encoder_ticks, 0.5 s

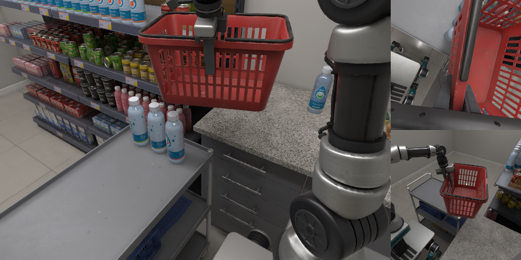R joints 32 7 7 90 -13 73 -44, 429 -260 388, 9 -26 -96, 35 -90 27, 19. Torso joints 270. Camera 73 344 689, 45 -66 -60, -83 -56 -2
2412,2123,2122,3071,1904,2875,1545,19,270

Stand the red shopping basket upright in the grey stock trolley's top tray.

2309,2061,2209,3087,1914,2901,1460,0,270
